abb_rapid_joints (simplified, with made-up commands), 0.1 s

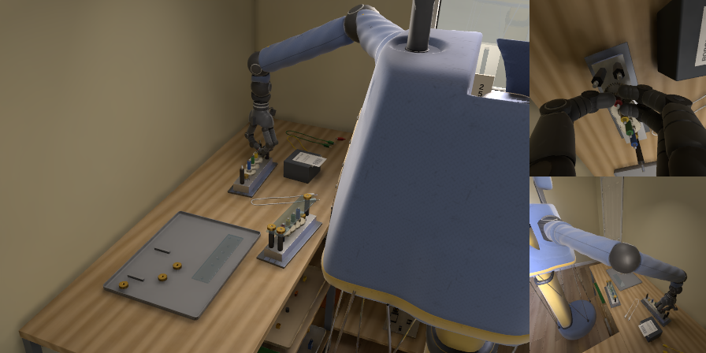R joints 89 67 -119 69 -62 13 -65, 692 -792 92, -2 6 -100, -93 36 4, 4, tips 0 -15 158, 15 9 159, -15 14 160. Torso joints 848. Base. Camera -69 1045 1127, 32 -80 -50, -93 -38 1
MoveAbsJ [88.9,67.4,-119.3,69.1,-61.8,12.9,-64.5], v10, fine, tool0;
g_MoveTo 3.8;
Set_thumb [0.0,-14.7,158.4];
Set_index [15.2,9.2,158.8];
Set_middle [-15.2,13.9,160.0];
Set_torso [848.0];
Set_base [0.0,0.0,0.0];

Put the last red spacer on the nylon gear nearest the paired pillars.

g_MoveTo 4.4;
Set_thumb [0.0,-15.8,158.4];
Set_index [15.2,10.2,158.8];
Set_middle [-15.2,14.9,160.0];
